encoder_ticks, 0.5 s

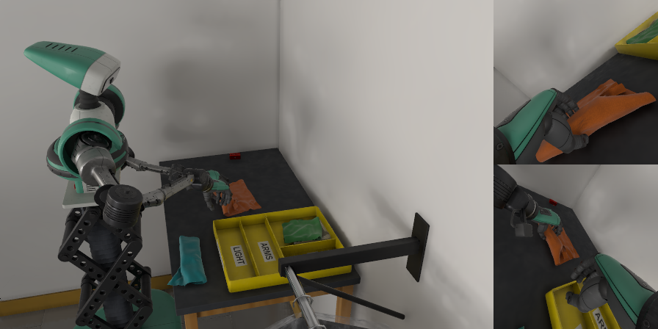R joints 64 74 -81 126 65 -38 13, 411 -156 131, 6 8 -100, 71 70 10, 26, tips 15 26 124, 21 68 125, 4 67 125, -13 68 122, -28 69 109. L joints 5 20 -44 110 -40 -64 66, 467 79 36, 45 8 -89, -88 -13 -45, 41, tips 15 -13 125, 21 -70 126, 4 -69 126, -12 -67 122, -28 -65 110. Torso joints 345. Base. Camera 246 -1619 1069, 17 87 -47, 98 -20 -3
2775,2887,1126,3479,2785,1617,2195,26,15,26,124,21,68,125,4,67,125,-13,68,122,-28,69,109,2107,2277,1547,3296,1596,1322,2798,41,15,-13,125,21,-70,126,4,-69,126,-12,-67,122,-28,-65,110,345,0,0,2048

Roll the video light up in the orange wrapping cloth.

2776,2886,1127,3478,2787,1616,2194,26,15,25,125,21,68,125,4,67,126,-13,68,122,-28,69,109,2135,2274,1558,3298,1694,1284,2745,26,16,-32,122,21,-59,123,4,-63,124,-12,-63,122,-27,-64,110,345,0,0,2048
